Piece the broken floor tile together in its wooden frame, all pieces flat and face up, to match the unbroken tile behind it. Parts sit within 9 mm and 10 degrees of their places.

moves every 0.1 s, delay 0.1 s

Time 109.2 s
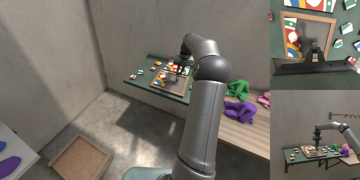C544 R580615412500600501596500473015e562548323

R499511500
R499512500
R500509500
R500507500
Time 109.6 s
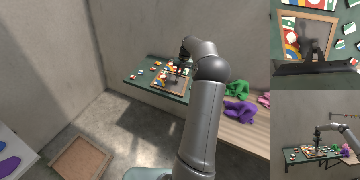C544 R580619412500600500596500473015e562549324

R500506500
R500503500
R500502500500500500516
hold
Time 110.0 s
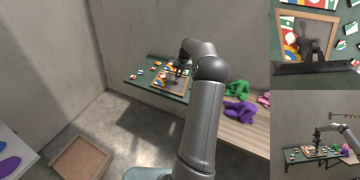C544 R580621412500600500596500473015e562549324

hold
hold
hold
hold
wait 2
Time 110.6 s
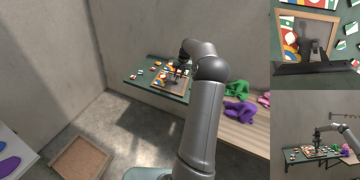C544 R580621412500600500596500473031e562549324

hold
hold
hold
hold
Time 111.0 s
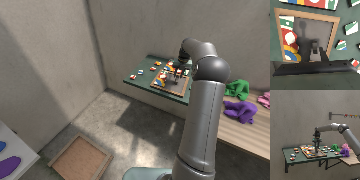C544 R580621412500600500596500473031e562549324

hold
hold
hold
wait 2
R500495501500500500534
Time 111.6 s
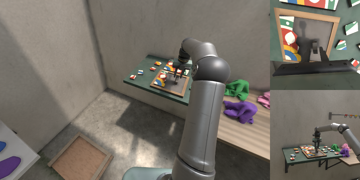C544 R580621412500600500596500473031e562549324

R500490501
R499490500501505503500
R498493500501512508500
R498492499501522516500
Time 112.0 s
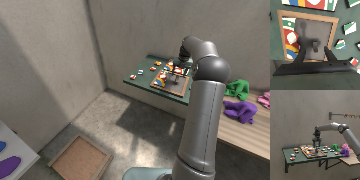C544 R580618412496600501594504467065e563549323

R497490499499530522500
R498488499496533524500
R497491500494533526500
R499494499491532526500
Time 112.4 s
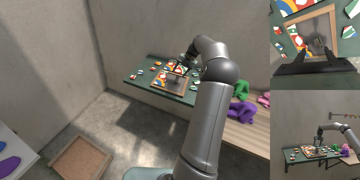C544 R579613412466594506565528429065e572551322

R502497498488531527500
R504501498485528528500
R507505497482526528500
R510512497480524528500
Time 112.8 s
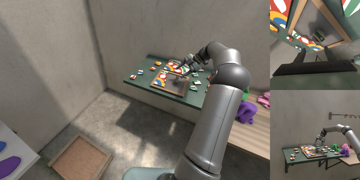C544 R579612411438577511519529406065e580555322

R512517496479522528500
R514520496480518525500
R513520496482513521500
R511519497487508516500
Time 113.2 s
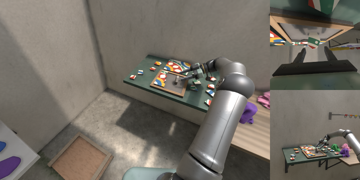C544 R585620409414548516478493403065e594569324

R507516498492505510500
R503509499496502504500
hold
R500500500500500500500
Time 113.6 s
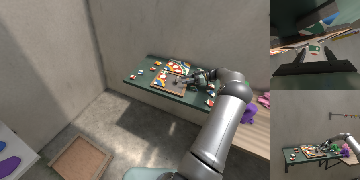C544 R588626408409538517474479406065e597574325

hold
R499501500
R494504501500501500500
R488508502500502500500
R488508502
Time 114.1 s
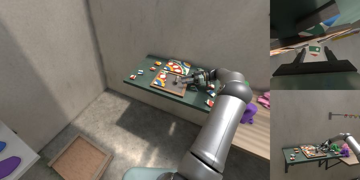C544 R587626408409538517473479406065e597574325

R490507502
R493504502
R495502502
R497501501
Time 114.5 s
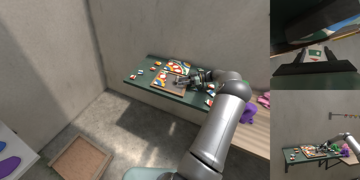C544 R582629409409538519472479406065e595572325

R498500501500500500477
hold
R500500500
hold
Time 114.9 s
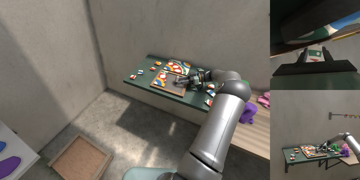C544 R581629410409538519472479406048e595572325

R500499500
R500493500
R500486500501500499500
R497485502504499495500
R492487506507497490500
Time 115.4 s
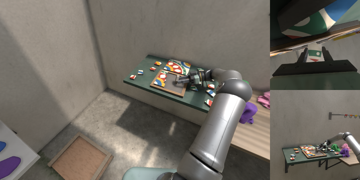C544 R581625410410539519472481406048e593569324

R487488511512495482500
R485489515516493475500
R486491516517490471500
R490495517517489470500
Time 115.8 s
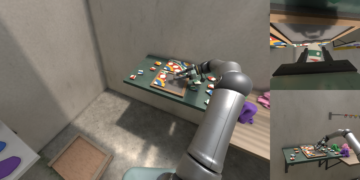C544 R576621415424561521479508402048e582558323

R493498517515487470500
R495500517513486470500
R498501517512485470500
R501501516511484469500
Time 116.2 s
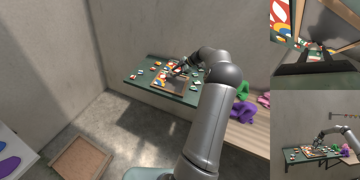C544 R573620422449583524505531405048e573553324

R503503515508483469500
R503504515506482469500
R504506514504482469500
R505506514502483469500
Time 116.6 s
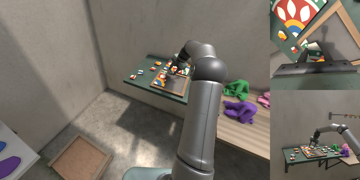C544 R574621430490595528550530419048e557551326

R504507512500485473500
R503507509499487477500
R503505506499491483500
R501503504499495490500
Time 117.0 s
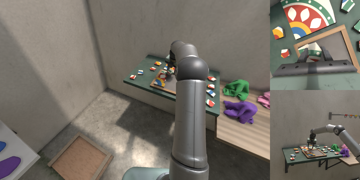C544 R575624434518594530573508432048e549552329

R501502502499498496500
R501501500
R500501499500500500500
hold
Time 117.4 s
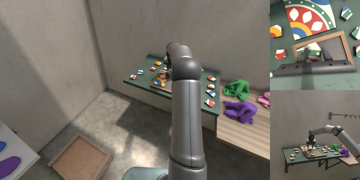C544 R576625435525592530576500435048e546553330

hold
R500504500
R499508499500501500500
R499509499
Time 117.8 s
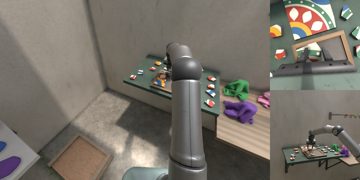C544 R576626435525592530576500435048e546553330

R499507500
R498506501
R497505502
R497503502
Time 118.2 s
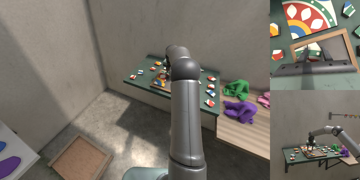C544 R575629435526592530576500435048e546554331

R499502501
R499501500
R500501500500500500510
R500501500500500500506
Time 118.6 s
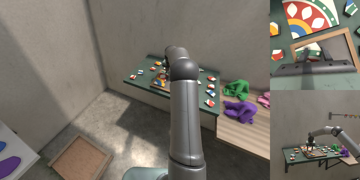C544 R574630436526592530576500435048e545555331

hold
R500500500
hold
hold
hold
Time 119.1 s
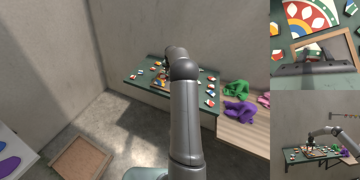C544 R574630436526592530576500435054e545555331

R500496500e503496500
R500489500e503488500
R501481500e501481500
R499476500e500478499
R500474500e500478499
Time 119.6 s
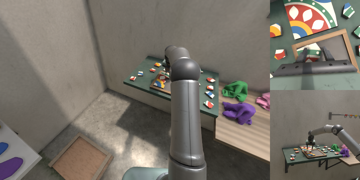C544 R575630436526592530576500435054e546555331

R500477500e500479500
R500479500e500479500
R500480500e500480500
R500480500e500480500
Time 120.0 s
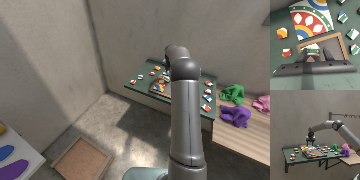C544 R574629436526592530576500435054e546553331

R500480500e500480500
R500481500e500480500
R500486500e500481501
R500494500e500489501
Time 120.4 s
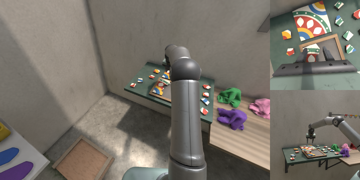C544 R574629436526592530576500435054e546553331

hold
hold
hold
hold
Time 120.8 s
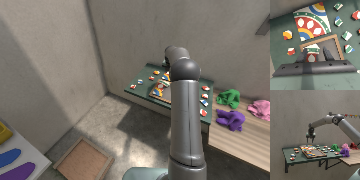C544 R574630436526592530576500435054e546555331

R507502494498497500494
R516505487496492500500
R528510477493487500500
R537514469490482500500
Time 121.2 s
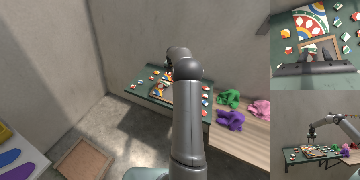C544 R579632432523593528581497442048e551552329

R543517464489480500500
R544517463490479500500
R543518463490478501500
R543518463490478502500
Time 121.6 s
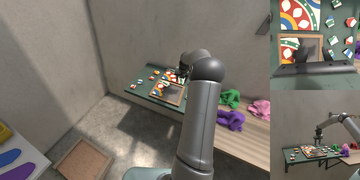C544 R598640416516597519595490470048e566550323

R543519463491478502500
R543519463492478503500
R543518463492478503500
R542517463492479503500
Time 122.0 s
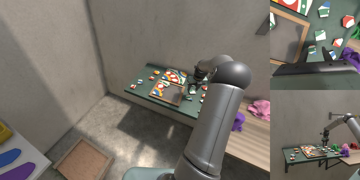C544 R618648399507599510600492505048e582552318

R536513468493481503500
R531510473495484504500
R522510481497488503500
R514512488498493501500
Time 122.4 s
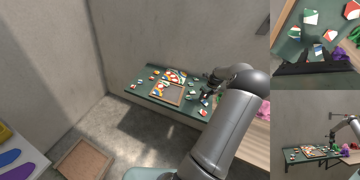C544 R633654386501600502595499532048e593556314

R505508495498497500500
R502502499499499500500
R500500500
hold
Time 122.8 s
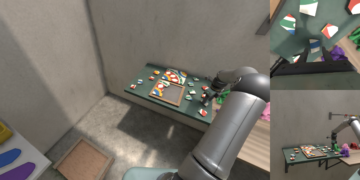C544 R635657384500600500593500537048e594558314

R500501500
R500505500
R500509500
R500510500
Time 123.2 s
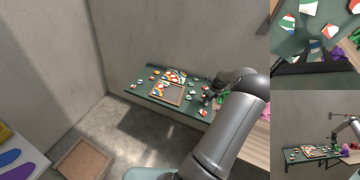C544 R635658384500600500593500537048e594558314

R500509500
R500505501
R500502501500500500482
R500501500
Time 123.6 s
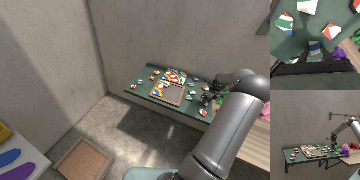C544 R635661384500600500593500537048e595560315

hold
hold
R500499500
R500494500
R499487501500501500500
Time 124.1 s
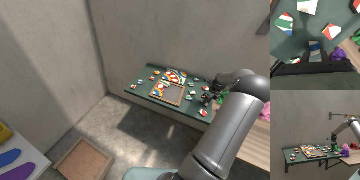C544 R635661384500600500593500537036e595560315

R495480505500507500500
R489477510500515500500
R480481519500527500500
R473489526500537500500
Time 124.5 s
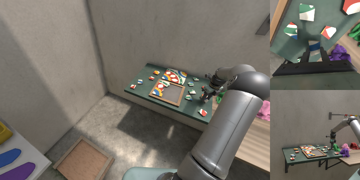C544 R630652389500600500599500513036e589556317

R469495530500542500500
R468498529500543500500
R469499529500543500500
R468500530500543500500
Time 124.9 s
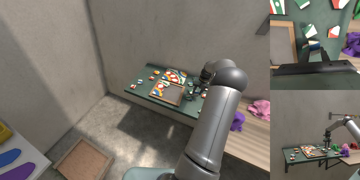C544 R616650402500600500587500450036e578559326

R469500530501543500500
R469500530501543500500
R469500530500544500500
R468501530500544500500
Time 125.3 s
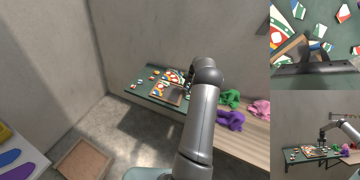C544 R602650415500600500537500407036e568566335

R468500530500544500500
R470500529500542500500
R473502526501537500500
R478502521501532500500
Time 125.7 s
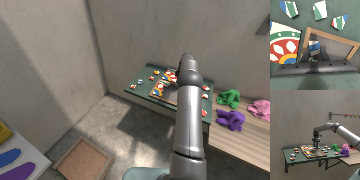C544 R589651428500600500475500403036e560577343

R484501515500523500500
R490502509500514500500
R495501504
R499500501500502500500
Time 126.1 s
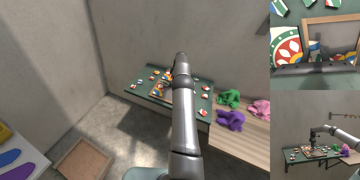C544 R584651432500600500453500412036e558583346

hold
R501500500
hold
hold
R501504500
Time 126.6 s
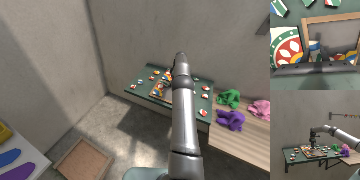C544 R584651432500600500452500412036e558584346

R502508499500501500500
R501509499
R500507500
R499506501
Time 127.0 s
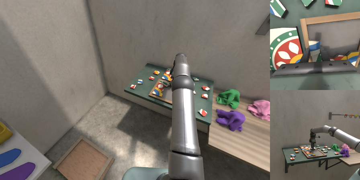C544 R584654432500600500451500413036e558584346

R499505501
R499505501
R499507501
R500505501
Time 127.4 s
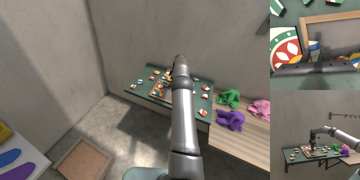C544 R584657433500600500451500413036e558586347

R500503500501500500510
R500501499501500500506
hold
hold
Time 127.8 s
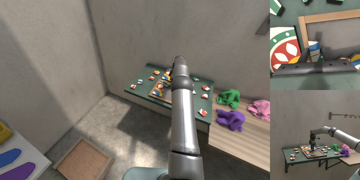C544 R584658433500600501451501413042e558585347

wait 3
R500496500
R502491500500499500532
R510487500501493500500
R522486499503485499500
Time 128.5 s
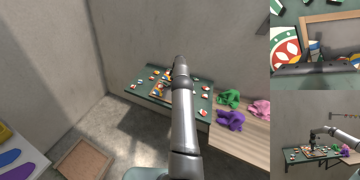C544 R584656433500600501453501412070e559584346

R539488498505474496500
R553491497507464494500
R560494496508460493500
R561496496507458492500
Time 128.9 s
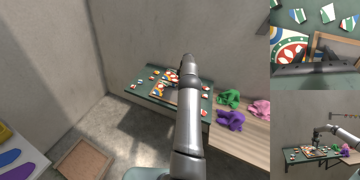C544 R600651432504600509488509401074e566580343

R561498497507458489500
R562499496507459488500
R561499496506459486500
R560502496505460485500
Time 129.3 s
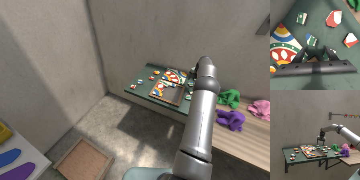C544 R631650430509596525558516420074e585581336

R553506497504465485500
R545509497503471487500
R530512498502480490500
R519513498502488494500
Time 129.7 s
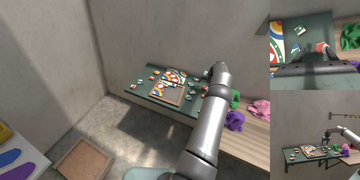C544 R653653428513592536591504459074e596589332

R508507499501494497500
R503503500
hold
hold
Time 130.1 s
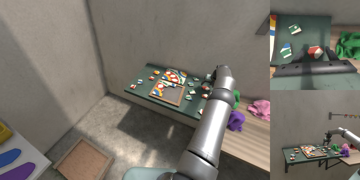C544 R656656428514591538594500466074e597591332

R500504500
R499509500
R500511500
R500509500
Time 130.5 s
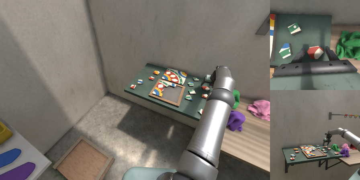C544 R656658428514591538594500466074e597592332

R500506500
R500503500500500500485
R500502500
hold
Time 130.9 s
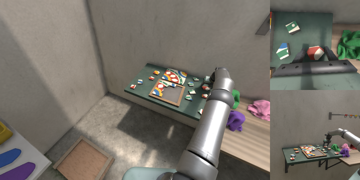C544 R656660428514591538594500466063e597592332

hold
R500500500500500500495
R500495500
R499488500500501500500
R491479499500503500500
